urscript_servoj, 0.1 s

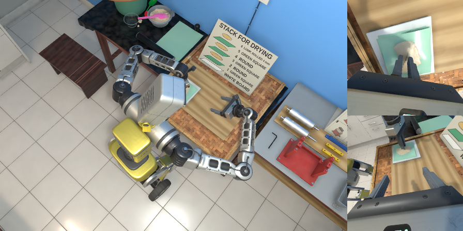R joints 71 59 -67 100 -50 70 -64, 430 -135 172, -9 82 -56, 99 11 0, 90. L joints 72 38 -73 115 -105 98 54, 403 116 73, 10 -3 -99, -34 -94 -1, 14. Torso joints 284. Base. Camera -215 -386 1471, 29 26 -92, 73 -68 4
servoj([1.2379, 1.0260, -1.1618, 1.7401, -0.8681, 1.2141, -1.1132]) # right
rq_move(47) # right
servoj([1.2640, 0.6617, -1.2765, 2.0149, -1.8396, 1.7079, 0.9381]) # left
rq_move(223) # left
set_torso([0.284])
set_base([0.000, 0.000, 0.0000])

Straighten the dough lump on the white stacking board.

rq_move(255) # left
set_base([0.000, 0.000, -0.0005])
